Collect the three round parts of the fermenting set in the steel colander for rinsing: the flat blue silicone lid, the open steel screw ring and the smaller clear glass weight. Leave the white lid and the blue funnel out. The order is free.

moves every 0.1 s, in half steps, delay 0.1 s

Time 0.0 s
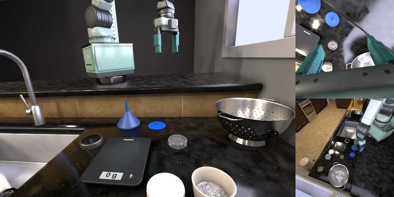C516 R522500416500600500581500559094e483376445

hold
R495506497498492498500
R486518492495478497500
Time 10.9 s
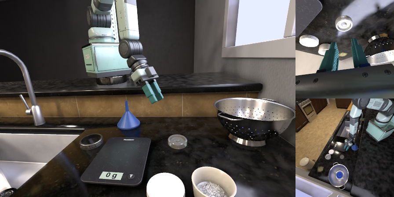C516 R504546379539585466565500576031e478414407

R387526515505504505500
R383528515505502505500
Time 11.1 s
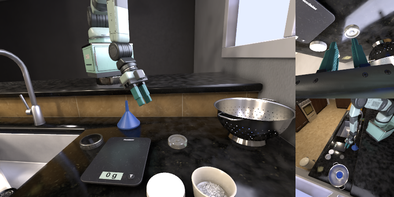C516 R492548381538587467566500575031e473415404

R384528513503502506500
R384530513503504506500
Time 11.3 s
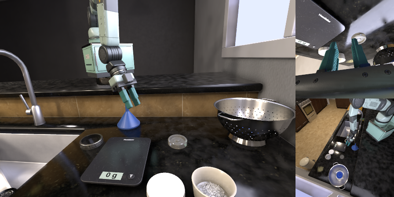C516 R480551382536588468567500575031e467417400

R389532514505504503500
R388534512505504503500
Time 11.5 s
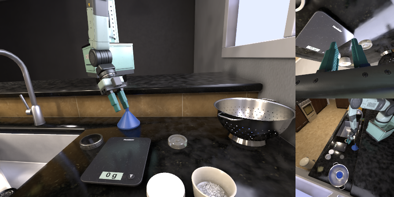C516 R469554384534589469568500574031e460420397

R388538512505504505500
R408534509
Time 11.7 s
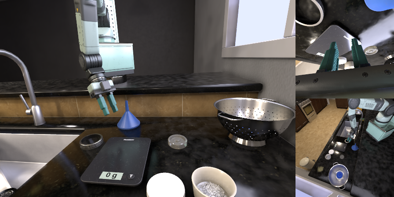C516 R457558385533590470569500573031e452424393

R418534507503502504500
R440532505
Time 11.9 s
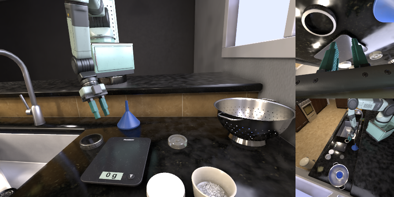C516 R448561386531590470569500572031e445428391

R458528502
R480516500
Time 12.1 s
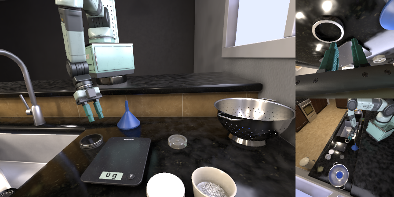C516 R442565386530591471569500572031e440431390

hold
hold
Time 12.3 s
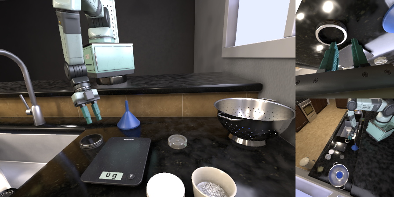C516 R441566386531591471569500572031e438434390

R500500500
R502504498
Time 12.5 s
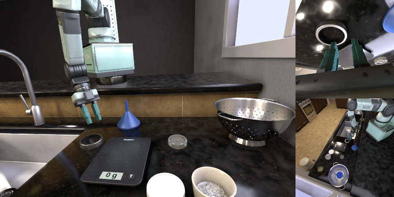C516 R441566386530591471569500572031e438434390

R509526492
R516548487
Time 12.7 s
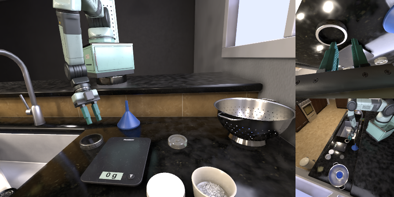C516 R441567386530591471569500572031e438434390

R519560484
R519554484e518552499
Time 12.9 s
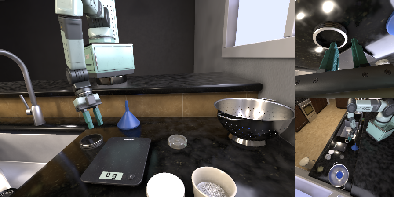C516 R443572384530591471569500572031e439438389

R516542487
R510530490
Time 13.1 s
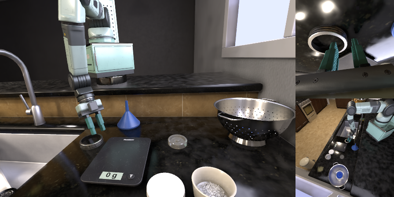C516 R445578383530591471569500572031e441444389

R505516495
hold
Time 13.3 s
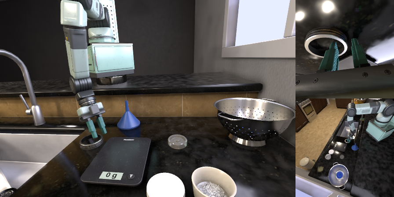C516 R446581382530591471569500572031e442447389

hold
hold
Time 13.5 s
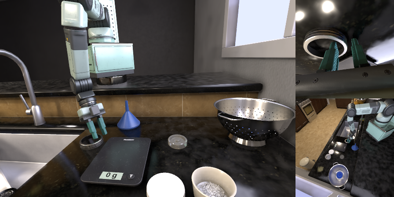C516 R446581382530591471569500572031e442448389

R500498500500500500469
hold
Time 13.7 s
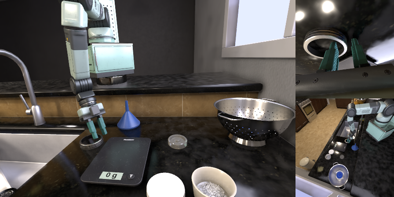C516 R446581382530591471569500572031e442448389

R500500500
hold
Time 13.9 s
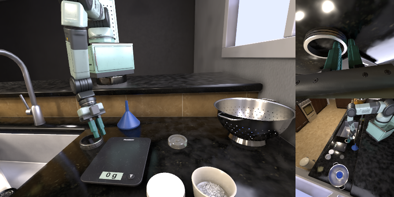C516 R446581382530591471569500572011e442447389

hold
hold
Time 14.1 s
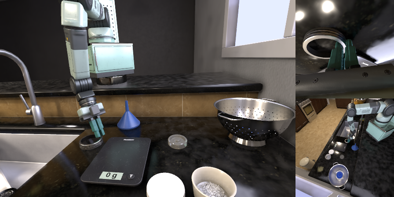C516 R446581382530591471569500572009e442447389

hold
hold
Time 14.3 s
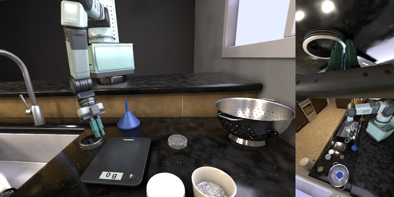C516 R446581382530591471569500572009e442447389

R514482499
R532460498
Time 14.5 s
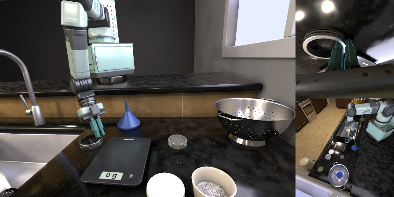C516 R446580382530591471569500572009e442447389

R558446495500498498500
R579446496
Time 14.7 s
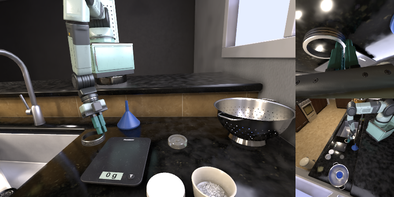C516 R450575382530591471569500572009e444444390

R595448497499498496500
R603450497499498494500
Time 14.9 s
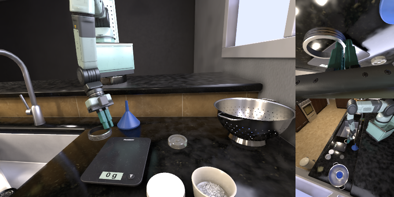C516 R459570381532590471569499573009e449438391

R603454497501498494500
R605456497501498494500
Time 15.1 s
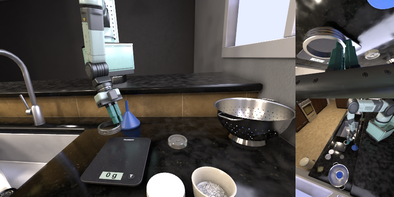C516 R469565381534589471568498573009e455432393

R607458495501498494500
R609460494501498494500
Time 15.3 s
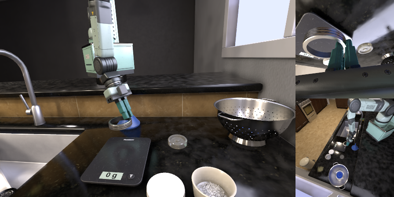C516 R480560381536589471568496573009e461428395

R607462497501498494500
R611462496
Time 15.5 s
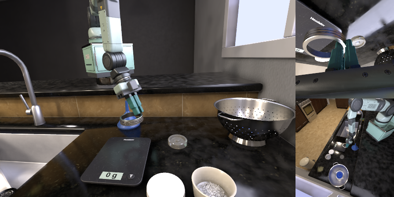C516 R491556380538588472567495574009e466424398

R611464496499498494500
R609466496501496494500
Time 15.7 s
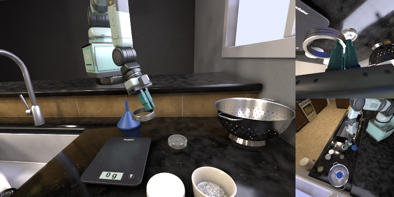C516 R503552380539588472567494574009e471421401

R607468497501496494500
R609470496501498494500
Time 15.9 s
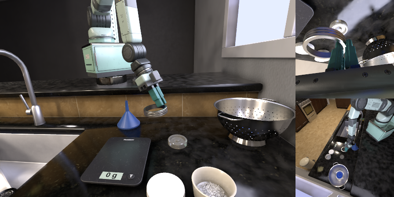C516 R514549379542587473565492575009e476418404

R609472498501498494500
R609474496501498496500
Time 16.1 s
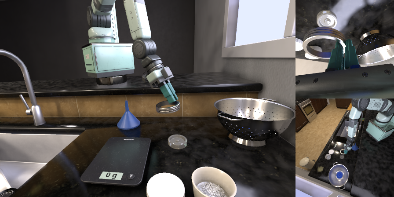C516 R525546379544586474565490576009e479417407

R615474495501498496500
R613478496501498494500
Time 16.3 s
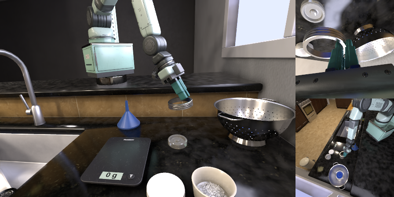C516 R537544379545586475564489576009e483417409

R613480498503496493500
R611484498503496493500
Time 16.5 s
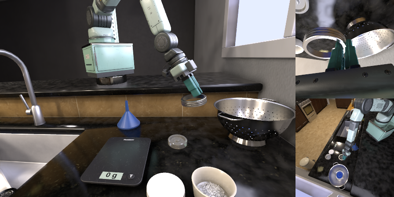C516 R549541378547585475563487576009e487419412

R613488496501498494500
R615494497501498494500
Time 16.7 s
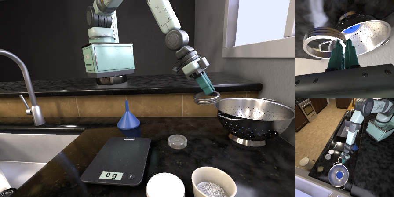C516 R560540378549584477562485577009e490422413

R611500498501498494500
R607510497503498493500
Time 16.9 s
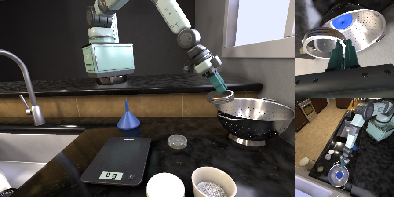C516 R572539378551583478561483578009e494426415

R589524496501498496500
R571534497501498496500
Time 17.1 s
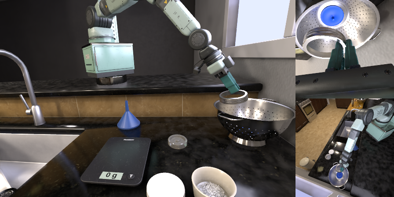C516 R583541378553583479560481578009e498434417

R542540498
R520540498
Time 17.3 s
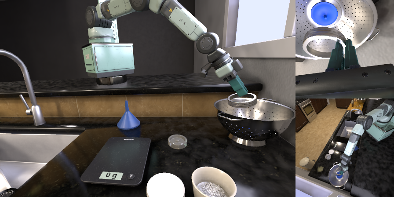C516 R589544377554582480559480578009e501443419

R508526499
hold
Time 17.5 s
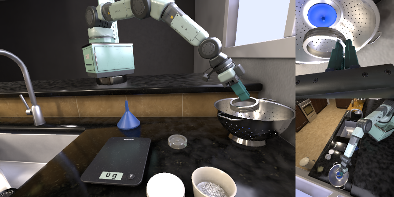C516 R591548377554582480559480578009e502450420

hold
hold
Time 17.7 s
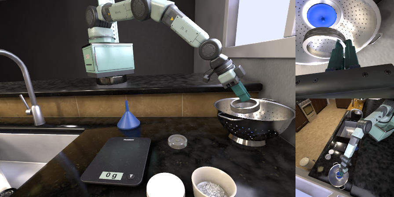C516 R591549377554582480559480578009e502452420

R500522500
R500542500
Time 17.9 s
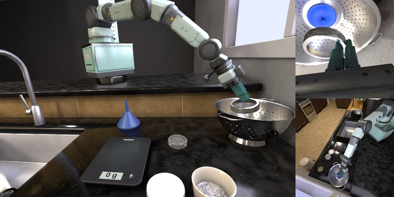C516 R591549377554582480559480578009e502452420

R498558502
R500558500
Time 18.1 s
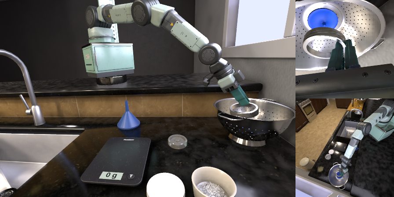C516 R591554377554582480559480578009e502456421

R500556500
R502544500
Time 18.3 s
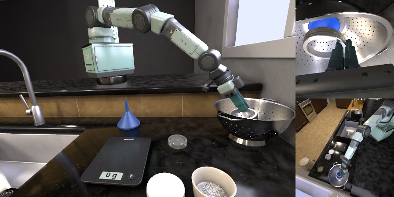C516 R591560377554582480559480578009e501464422

R502530498
R500524500
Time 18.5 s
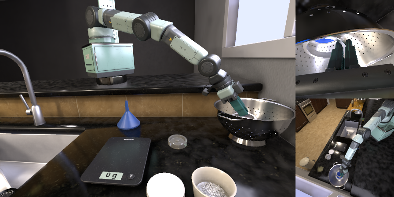C516 R591564377554582480559480578009e501471424

hold
hold
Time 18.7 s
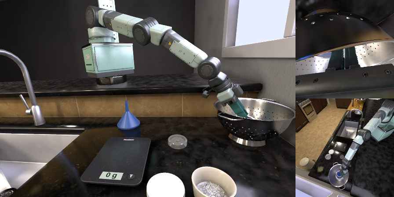C516 R591567377554582480559480578009e501476426

hold
R500500500
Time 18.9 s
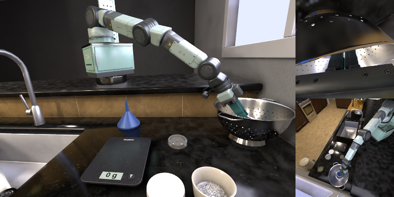C516 R591567377554582480559480578009e501476427

R500500500500500500517
hold
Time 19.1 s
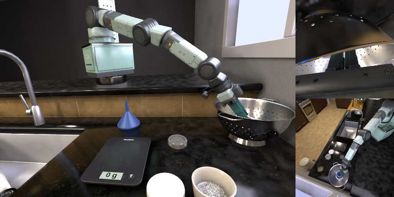C516 R591567377554582480559480578009e501476427

hold
hold
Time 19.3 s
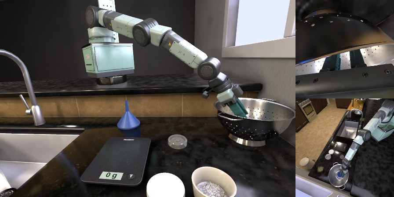C516 R591567377554582480559480578026e501476427

hold
hold
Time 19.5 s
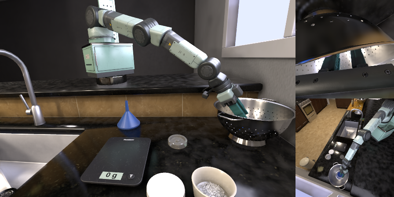C516 R591567377554582480559480578026e501476427

R498476500
R494450499
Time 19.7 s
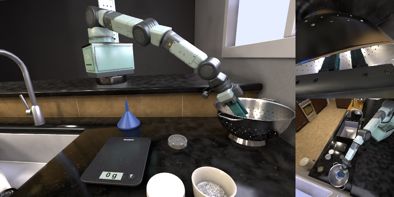C516 R591567377554582480559480578026e501476427

R483426495499502504500
R465422498498502509500
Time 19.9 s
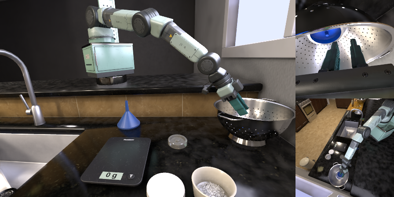C516 R590560377554582480559480578026e501467423

R442422496496504509500
R417436493498504509513
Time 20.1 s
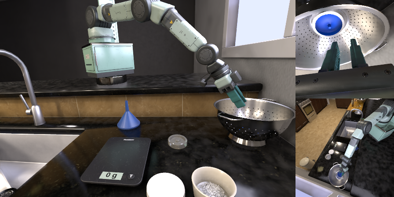C516 R586552377551583478561483578026e502453420

R401456492498504509500
R395476491498504511539
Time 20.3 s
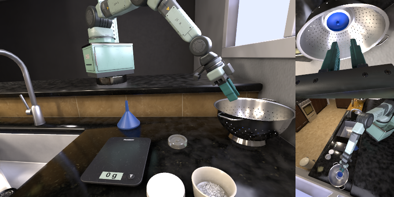C516 R577545376549584476562486577026e501439419

R391494491498504511500
R393506493498504511540
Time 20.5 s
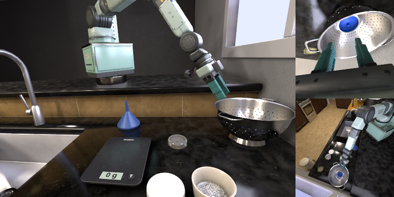C516 R566543375545585474564489576052e498430417

R393518491498504511531
R392526489500504510521
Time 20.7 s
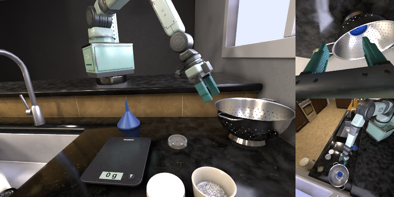C516 R555544374542587473565492575080e495425416

R396536488499504508500
R396542488499504508500
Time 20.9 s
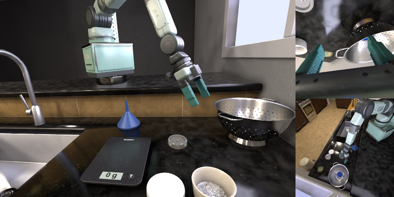C516 R544547373539588472567494574094e493423414

R407546491499502508500
R414550487499502508500
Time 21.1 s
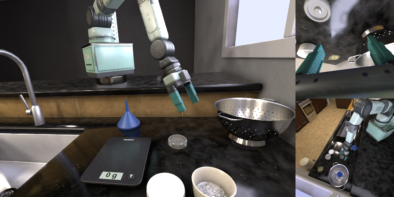C516 R533552372536589471568496573094e490424412

R428554487499504508500e491534485
R447552487501504506500e496540489
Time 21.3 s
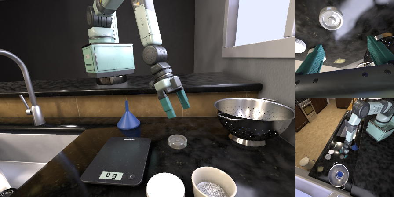C516 R525557371533590471568498573094e487427409

R469546487501502504500e496540491
R483540487
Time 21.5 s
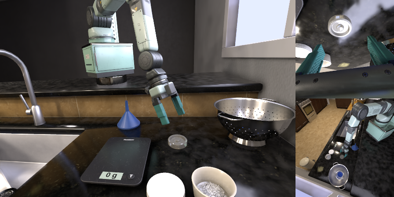C516 R520562369531590471569499572094e487430408

R497524492
R500508498
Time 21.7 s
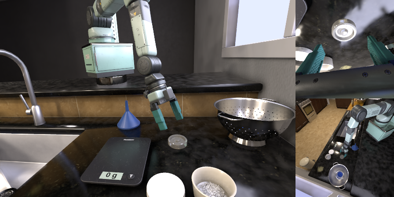C516 R519566368531591471569500572094e486435407

hold
hold
